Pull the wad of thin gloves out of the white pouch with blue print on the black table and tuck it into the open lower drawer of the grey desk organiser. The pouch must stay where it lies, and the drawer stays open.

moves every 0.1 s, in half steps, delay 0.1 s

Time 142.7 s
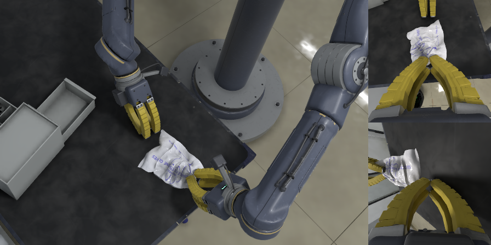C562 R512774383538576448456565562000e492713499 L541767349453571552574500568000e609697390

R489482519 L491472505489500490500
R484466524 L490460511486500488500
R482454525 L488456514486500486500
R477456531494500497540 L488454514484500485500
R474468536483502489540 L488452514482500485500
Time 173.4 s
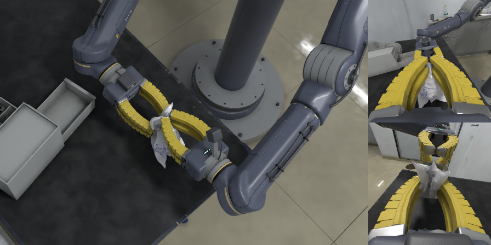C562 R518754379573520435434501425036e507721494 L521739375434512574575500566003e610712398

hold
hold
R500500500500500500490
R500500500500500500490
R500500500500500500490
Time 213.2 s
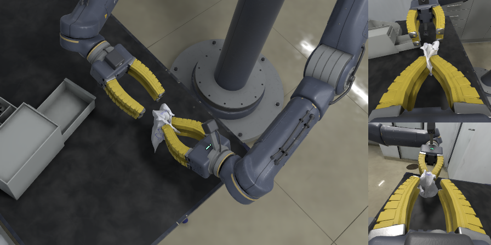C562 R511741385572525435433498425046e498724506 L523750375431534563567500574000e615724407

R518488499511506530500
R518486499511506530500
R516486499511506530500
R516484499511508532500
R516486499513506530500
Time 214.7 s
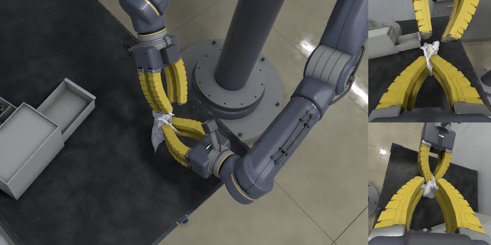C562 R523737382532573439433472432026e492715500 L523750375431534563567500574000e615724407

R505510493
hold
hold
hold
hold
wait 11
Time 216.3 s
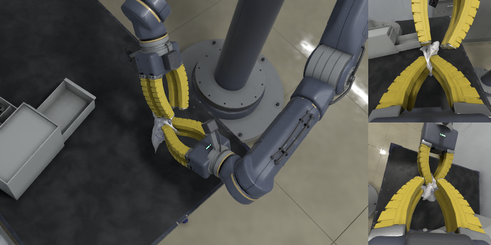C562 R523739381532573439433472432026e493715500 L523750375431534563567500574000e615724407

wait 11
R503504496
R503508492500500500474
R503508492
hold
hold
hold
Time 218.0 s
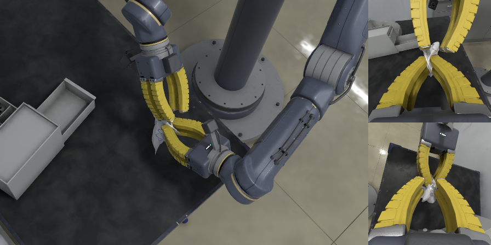C562 R524740379532573439433472432010e494715499 L523750375431534563567500574000e615724407

hold
hold
hold
hold
hold
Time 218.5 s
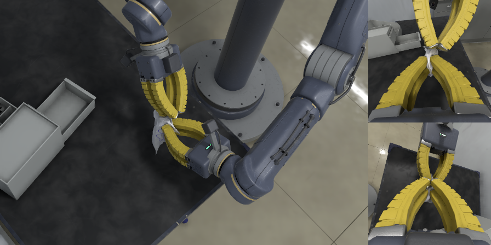C562 R524740379532573439433472432000e494715499 L523750375431534563567500574000e615724407

hold
hold
hold
hold
hold
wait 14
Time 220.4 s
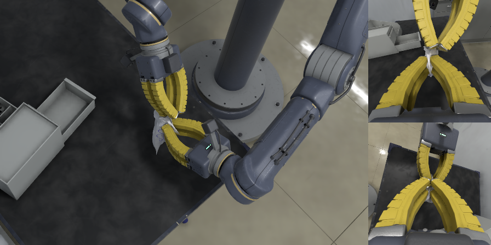C562 R524740379532573439433472432000e494715499 L523750375431534563567500574000e615724407

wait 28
R493506507502500498500 L500502500495500493500
R484510512503500494500 L498506500488500488500
R477514515503502494500 L498506498484500483500
R480514513503502494500 L498506498484500483500
R480514513505502495500 L501506496484500483500
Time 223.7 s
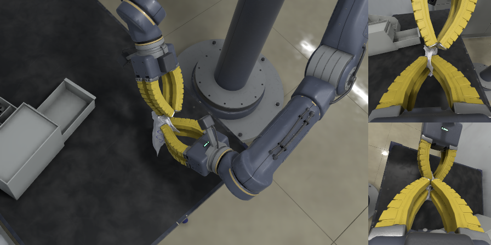C562 R520742382534573441431476432000e492716501 L522751375435547560567500574000e616723406

R480514513505502493500 L499508496484500483500
R480522511505502493500 L499510496483500481500
R483534507506504491500 L496514497479502478500
R485540504507504491500 L496518497477502476500
R486542502507504491500 L494518497477502476500
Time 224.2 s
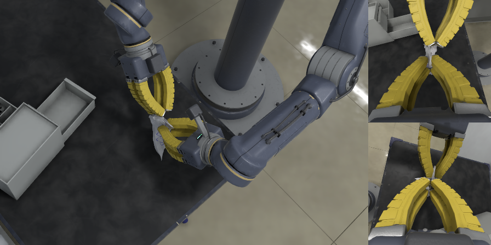C562 R517748384537573443428484432000e492717503 L521754375444565552568500573000e616722404

R486540502507504491500 L494518497479502476500
R485542504507506491500 L494516497479502478500e480492499
R487540504507506493500 L496514497481502479500
R489542504507504495500 L498514498481502481500
R489542504507504495500 L499512496483500481500
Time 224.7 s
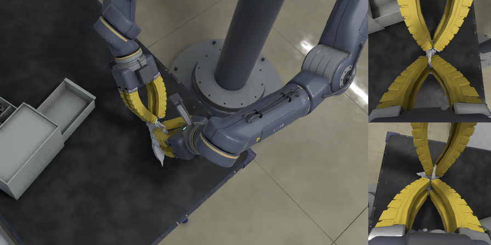C562 R513759384541573446425494434000e494718502 L520759375461584538569500572000e611719404

R489542504507504495500 L499510496482500483500
R487542504507504495500 L499508496482502483500
R489542504507504497500 L499508496484502483500
R493530505 L501504496490500488500
hold
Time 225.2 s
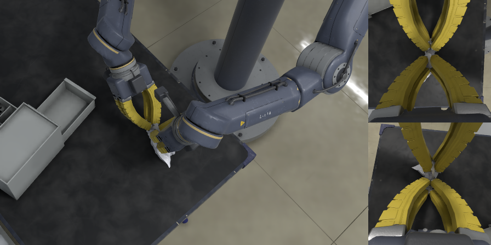C562 R512768384543574448423500436000e497719501 L519762375473593527570500571000e608718404

R495506503502500500500 L503494494
hold
hold
hold
hold
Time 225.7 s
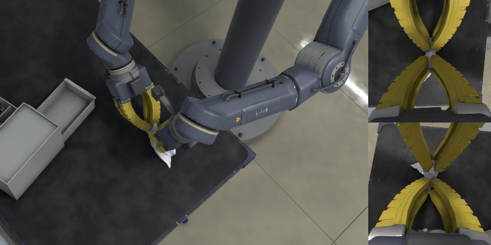C562 R511768384543574448423500436000e497719500 L519762375474593526570500571000e608718404

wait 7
R500502502502500502540
R502500498502500502540
R502500498500500500540
R498502502500500500540
R488496514500500500535
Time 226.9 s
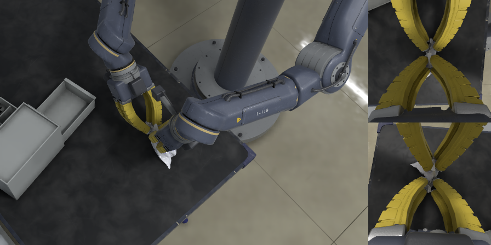C562 R511768384543574448423500436029e497719500 L519762374473593526570500572000e608717403

R478490525
R471488532
R473490528
R483494520
R493498509
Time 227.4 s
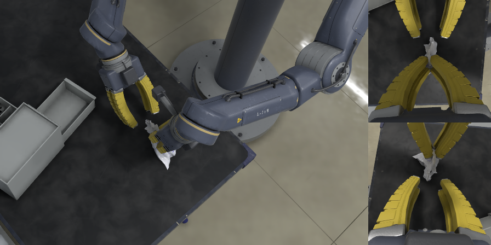C562 R506766391542574448423500436046e492720507 L519762374473593526570500572000e608717403

hold
hold
hold
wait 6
R498498498504510488477
R499496496508520477500
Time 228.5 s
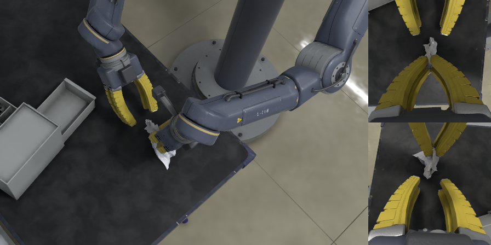C562 R505765390544573448420505440046e492720507 L519762374473593526570500572000e608717403

R499496496511524469500
R499498496511524469500
R497496495511524469500
R496496497511524471500
R499496496511524471500
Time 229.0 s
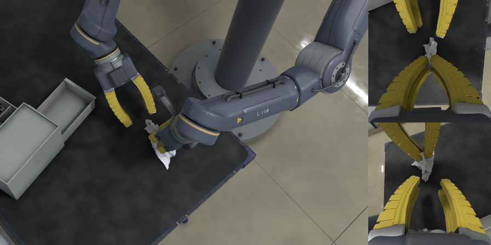C562 R505764389551566445415530458040e493721506 L519762374473593526570500572000e608717403

R499496496511526469500
R497496495509526469500
R497496495509524471500
R497496495511524471500
R499494496511524469500
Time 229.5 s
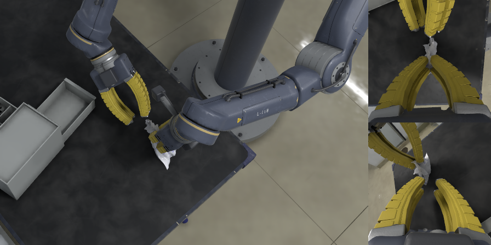C562 R504763388554557438420558483024e494723508 L519762374473593526570500572000e608717403

R498496498511526469500
R497496495509526471500
R497496493509524471500
R499496496511524469500
R499496496511524469500
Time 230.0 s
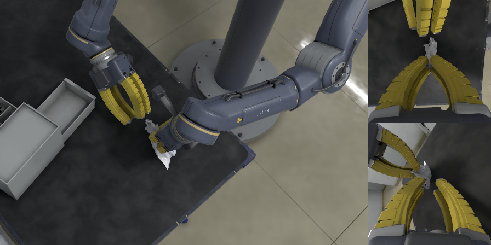C562 R504762387554548431437578505024e495726510 L519762374473593526570500572000e608717403

R497496495511526471500
R497496495509524471500
R497496495509524469500
R497496495509524469500
R499494496511526471500
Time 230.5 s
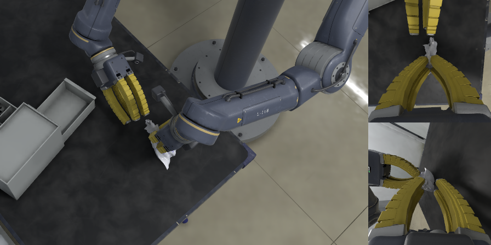C562 R503761386551541424460589522024e497729513 L519762374473593526570500572000e608717403

R499496496511526471500
R499498496511524471500
R503502492505514481500
R510502487
R515508480
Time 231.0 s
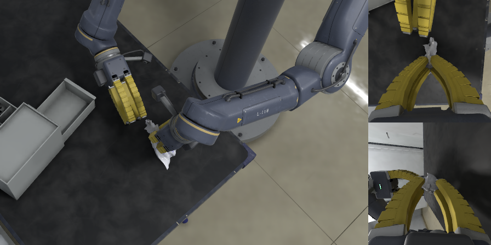C562 R504761384546537419482593533024e499731515 L519762374473593526570500572000e608717403

R516510474
R515514472
R514512474
R508508485
hold
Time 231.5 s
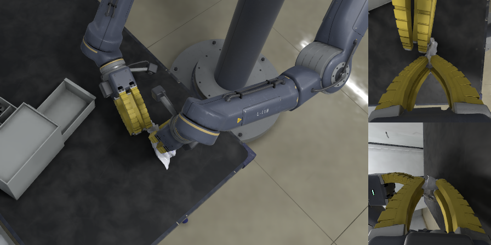C562 R507763378546537419482593532024e503730508 L519762374474593526570500572000e608717403

R500502500
hold
R500500500500500500492
R502502500
R504506499500500500490
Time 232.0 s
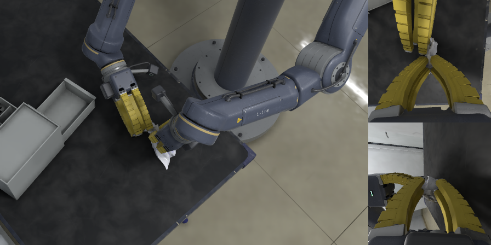C562 R508764378546537419482593532019e503730508 L519762374473593526570500572000e608717403

R504506499502500500477
hold
hold
hold
hold
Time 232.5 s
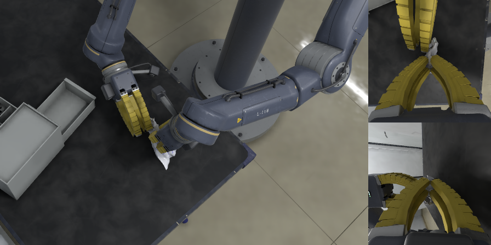C562 R508764378546538420482593533000e503730508 L519762374473593526570500572000e608717403

hold
R495502495
R489504490
R488504486
R488504486
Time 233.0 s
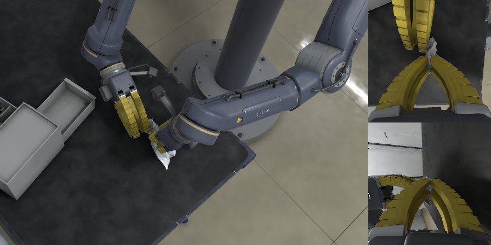C562 R506765376546538420482593533000e504728505 L519762374473593526570500572000e608717403

R488506486
R486508488
R488506488
R488504488
hold
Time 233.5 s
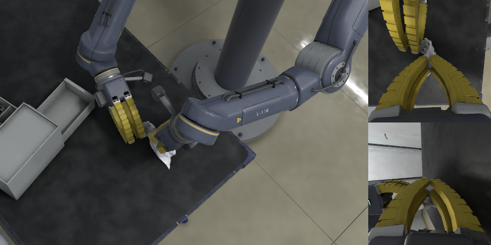C562 R504766373546538420482593533000e505724499 L519762374474593526570500572000e608717403

hold
hold
hold
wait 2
L500500500500502500525
hold
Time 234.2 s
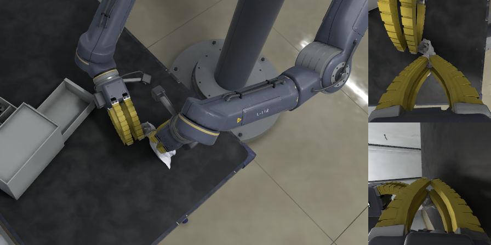C562 R503766373546538420482593533000e505724499 L519762374474593526570500571000e608717403

hold
hold
hold
R500500498
hold
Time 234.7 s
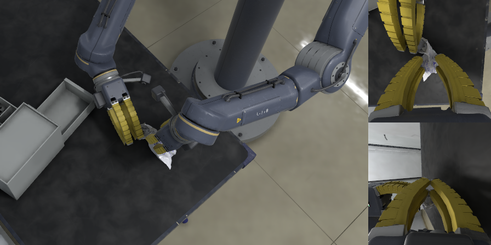C562 R503767373546538420482593533000e505724499 L519762374474593526570500571026e608717403

L504486499
L509468497
L511454494
L511454496500500500496
L508468499496510501500
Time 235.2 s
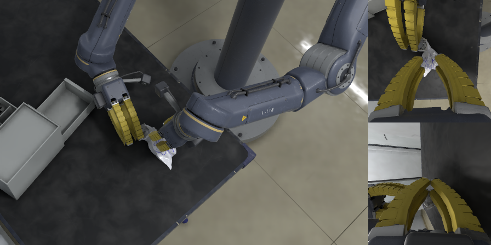C562 R503767372546538420482593533000e505724499 L521753373474593526571501571026e610715400

L504484503489522502500e496498499
L499496508488530502500
L496498510486532502500
L499498508484532501500
L499496508484532501500
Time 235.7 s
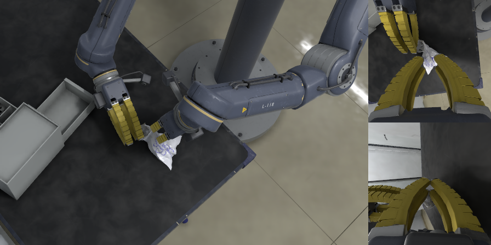C562 R503767372546538420482593533000e505724499 L521752375477595521585509552023e610715401

L501496508484532501500
L501496508486532502500
L499498508486532502500
L499498508486532502500e497508508
L498496510484532501500
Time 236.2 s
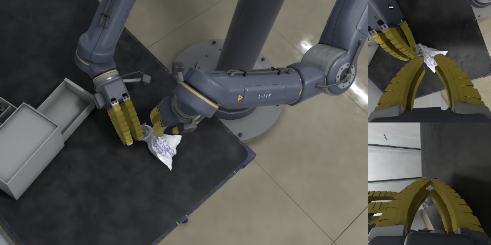C562 R503767372546538420482593533000e505724499 L521751377481597513596516521023e609715401

L498496510484530501500
L499498508484530501500
L499498508486532502500
L496502510486534502500
L492510513484534501500
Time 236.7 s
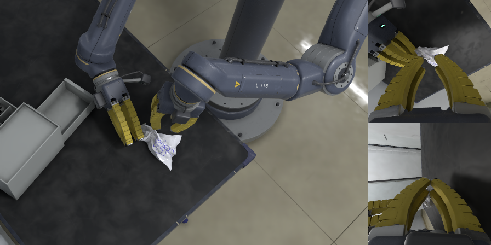C562 R503767372546538420482593533000e505724499 L520750380482598504598519490023e610717402

L489514517481536503500
L489514519481536503500e499520518
L489514517483536503500e499520518
L487516518484536501500
L487514516482536501500
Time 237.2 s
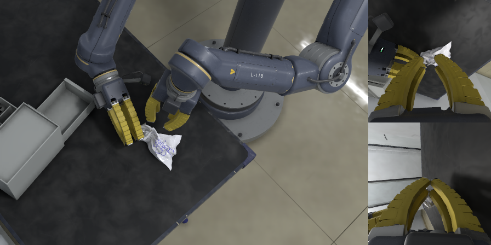C562 R503767372546538420482593533000e505724499 L518754384480598496590517460023e610721406

L489514517481536503500
L489514517483536503500
L490514515483536503500
L492510511488524502500
hold
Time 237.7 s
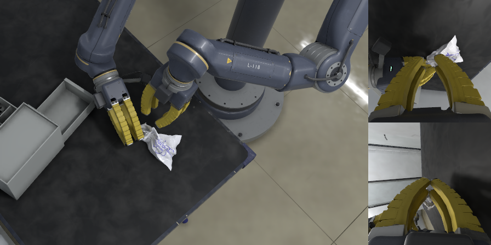C562 R503767372546538420482593533000e505724499 L515757387475596488574511433023e611724409

L500500500500502500500
hold
hold
hold
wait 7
L500502500
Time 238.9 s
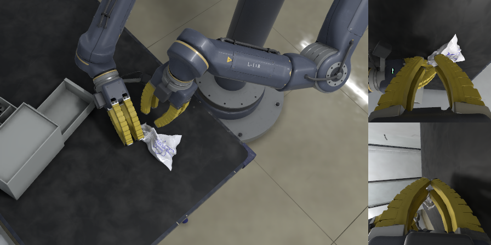C562 R503767372546538420482593533000e505724499 L515757387475596488573511433023e611724408

L498512502503500505500
L495522503507500509500
L493528503511500510500
L494526501509500509500
L492526501505500507500
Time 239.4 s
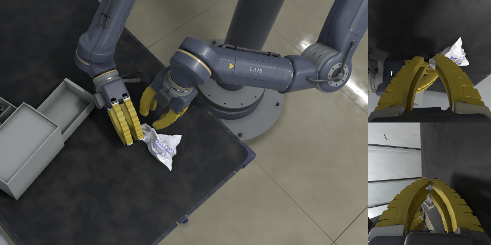C562 R503767372546538420482593533000e505724499 L514763388469595494572520434023e613727410

L494526499
L490524498
L492524499
L494514499
L498506500
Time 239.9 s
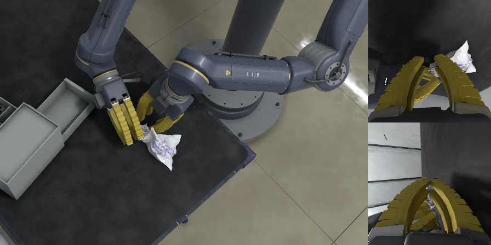C562 R503767372546538420482593533000e505724499 L512768388468595494572520434023e613729412

hold
L500500500500500500476
hold
hold
hold
hold
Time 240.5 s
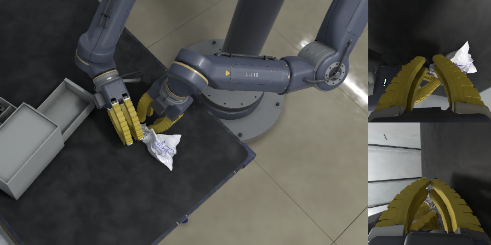C562 R503767372546538420482593533000e505724499 L512768388468595494572520434000e613729412

hold
hold
hold
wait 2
L508500503
L515498508
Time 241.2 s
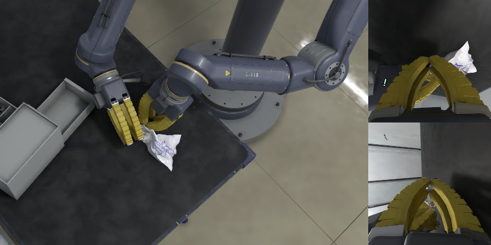C562 R503766372546538420482593533000e505724499 L512768388468595494572520434000e613729412

L519500509
L519500509
L519500507
L517498509
L517498509
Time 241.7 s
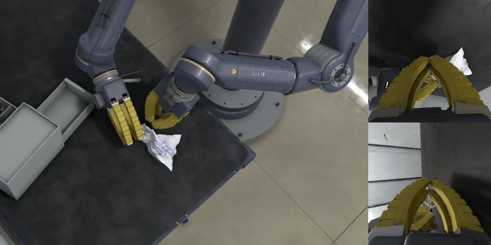C562 R503766372546538420482593533000e505724499 L517768390468595494572520434000e618730412

L515498508
L512500504
hold
hold
hold
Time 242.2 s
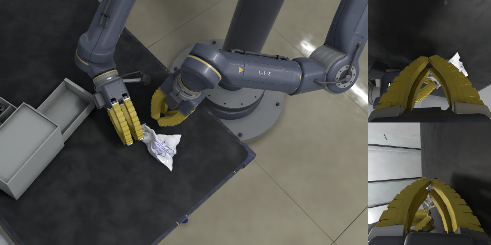C562 R503766372546538420482593533000e505724499 L519768391468595494572520434000e620731412

hold
hold
hold
L498498500
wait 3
L508484499510490502515
L517466497518478501500e507496493
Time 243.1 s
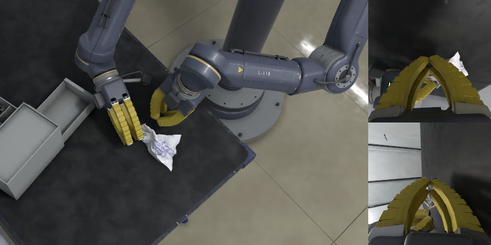C562 R503767372546538420482593533000e505724499 L519766391468595496573522436000e620731412

L521456495522472501500
L519460497522472501528
L518474491524472502500
L518488487524472502500
L516496486526470502500
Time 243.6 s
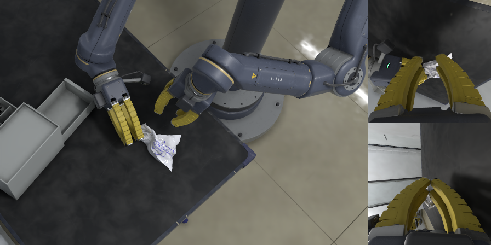C562 R503767372546538420482593533000e505724499 L524758389466594506586534462029e623728409

L516496486526470502500
L517496484526470502500
L517496484524470502500
L517496484524470500500
L516496486524470502500e516502499
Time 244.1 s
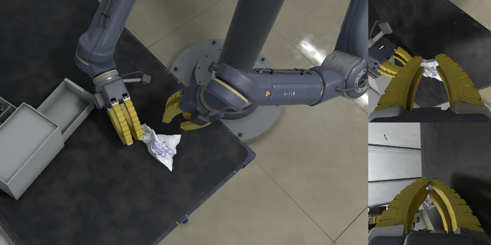C562 R503766372546538420482593533000e505724499 L529757385461590518592540498029e628728407

L517494484524468502500e518504501
L518496487526468502500
L517494484526470502500
L517496484524470502500
L515496484524470502500
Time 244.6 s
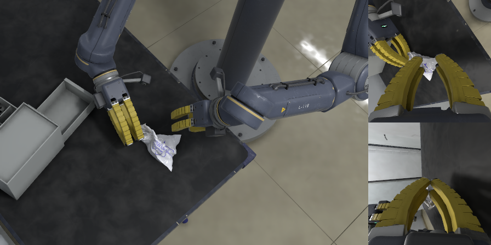C562 R503766372546538420482593533000e505724499 L533756381453585526587538532029e633728406

L515498484524470502500
L506504485524470502500
L496512487524470502500e500512512
L490516488524470502500e494514515
L490518488524470502500e494514515
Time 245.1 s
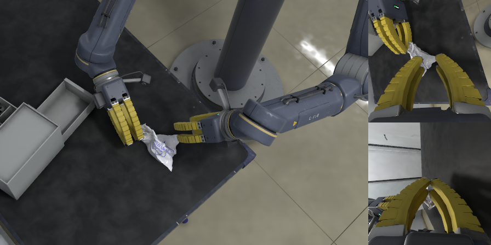C562 R503767372546538420482593533000e505724499 L534758378446578530575530558029e635730408

L490516486524470502500
L490516486524470502500
L490516486524470502500
L490516486524470504500
L490518486524470504500
